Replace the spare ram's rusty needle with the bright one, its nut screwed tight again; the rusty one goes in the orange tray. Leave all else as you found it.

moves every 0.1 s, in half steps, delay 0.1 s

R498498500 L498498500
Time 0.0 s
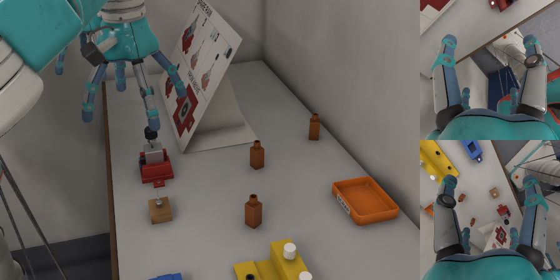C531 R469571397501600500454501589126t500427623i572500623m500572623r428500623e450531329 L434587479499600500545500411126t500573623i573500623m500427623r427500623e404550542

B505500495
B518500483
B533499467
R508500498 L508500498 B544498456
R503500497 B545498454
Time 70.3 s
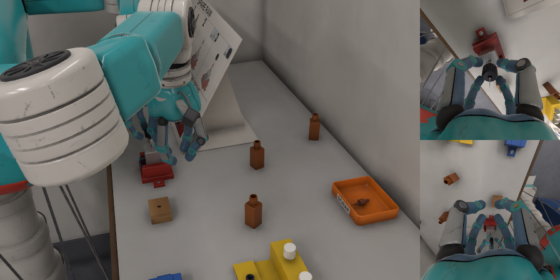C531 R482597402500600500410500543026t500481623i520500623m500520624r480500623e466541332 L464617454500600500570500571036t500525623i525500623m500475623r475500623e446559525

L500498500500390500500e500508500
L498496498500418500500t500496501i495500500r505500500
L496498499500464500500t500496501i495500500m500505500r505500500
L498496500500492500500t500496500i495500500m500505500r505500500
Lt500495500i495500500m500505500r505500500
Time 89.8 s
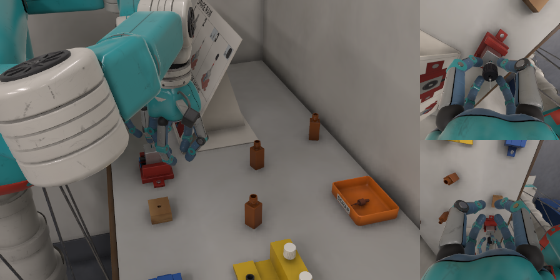C531 R482597402500600500410500543026t500481623i520500623m500520624r480500623e466542332 L464618454500600500521500402036t500525623i525500623m500475623r475500623e446559525

L498496500500390500500
L498498500500390500500
L498498500500392500500
L498498500500392500500t500495500i494500500m500504500r505500500e500508498
L498498498500392500500
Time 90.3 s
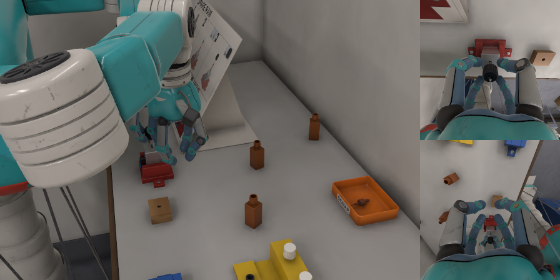C531 R482597402500600500410500543026t500481623i520500623m500520624r480500623e466542332 L464618455500600500591500458036t500525623i526500623m500475623r475500623e446559525

L498498498500410500500t500495500r505500500
L498498500500452500500t500495500i494500500m500504500r505500500
Lt500495500i494500500m500504500r505500500
Lt500497500i494500500m500504500r503500500
Lt500501499i499500499m500502500r500500499
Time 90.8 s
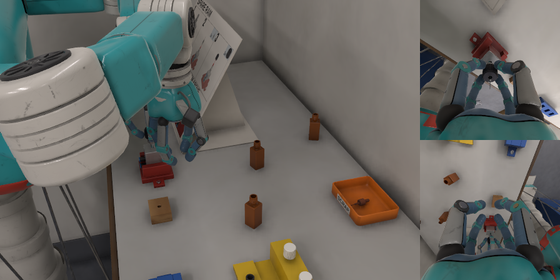C531 R482597402500600500410500543026t500481623i520500623m500520624r480500623e466541332 L464618455500600500599500517024t500518624i518500624m500480623r480500624e446560525

L498498498500520500500t500483490i475500485m500523487r525500485
L500498498500560500500t500469477i459500463m500539467r542500464
L500498498500590500500t500469477i459500463m500539466r541500464
L500496498500602498500t500471479r540500466
L498496498500604498500m500538468
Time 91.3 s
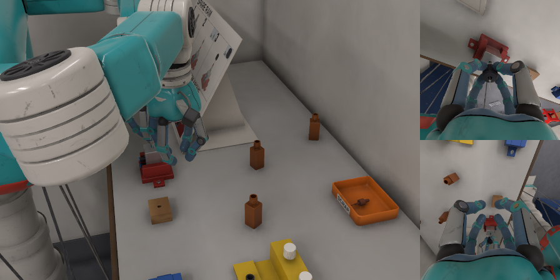C531 R482597402500600500410500543026t500481623i520500623m500520624r480500623e466541332 L464618455500600500598500479019t500516622i516500623m500483622r483500622e446560525

L498496498502604500500
L498496498502602500500
L498496498500602500500
L498496498500604500500
L498496498502604500500
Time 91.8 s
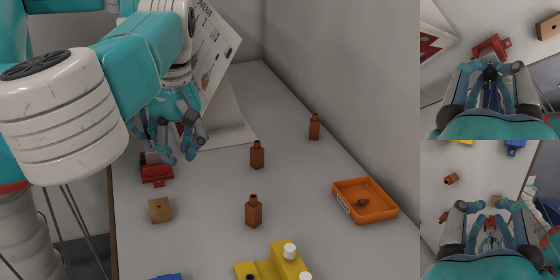C531 R483597402500600500410500543026t500481623i520500623m500520624r480500623e466541332 L464618454500600500539500408019t500516622i516500623m500483622r483500622e446559525

L498496498502604500500
L498496498500604500500
L498496498500604500500
L498496498500604500500
L498496498500596500500
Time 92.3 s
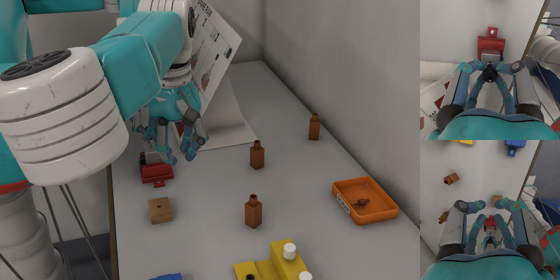C531 R483597402500600500410500543026t500481623i520500623m500520624r480500623e466541332 L464618454500600500447500415019t500516622i516500623m500483622r483500622e446559524

L498496500500580500500t500470477i459500461m500539464r541500463
L498496500500566498500t500468475i458500458m500541461r543500460
L498496498502560498500
L498496498502560500500t500466471i456500451m500543454r545500453
L498496500500562500500t500464466i454500443m500545447r546500446
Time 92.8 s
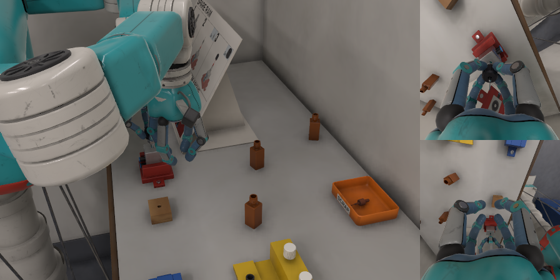C531 R482597402500600500410500543026t500481623i520500623m500520624r480500623e466541332 L464618454501600500403501477019t500516622i516500622m500483622r483500622e446558524

L498496500500562500500i455500444
L498496500502560500500t500464467
L500494500502562500500
L500494500500562500500
L500494500500554500500
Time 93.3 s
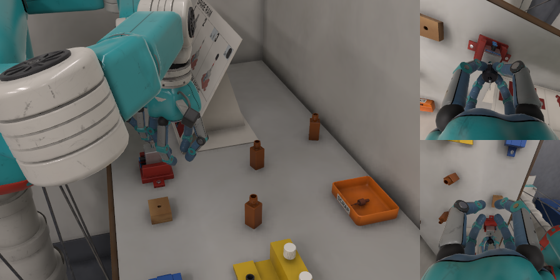C531 R482597402500600500410500543026t500481623i520500623m500520624r480500623e466541332 L464619454500600500404500528019t500515621i515500622m500483622r483500622e446558524

L500494500500538500500
L500496500500526498500
L500494500500522498500
L498498500500498500500
hold
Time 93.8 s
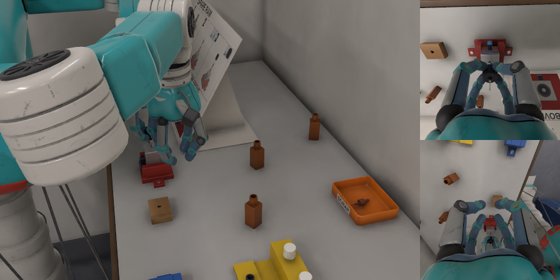C531 R482596402500600500410500543026t500481623i520500623m500520624r480500623e466541332 L464619454500600500418501557019t500515621i515500622m500483622r483500622e446558525

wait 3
Lt500471478i459500462m500540464r541500463
Lt500489494i482500491m500517491r518500491
Lt500501500i501500500m500500501r500500501
Lt500502500i502500500m500498500r498500500
Lt500503500i502500500m500497500r497500500
L498496500t500503499i503500499m500497499r497500499
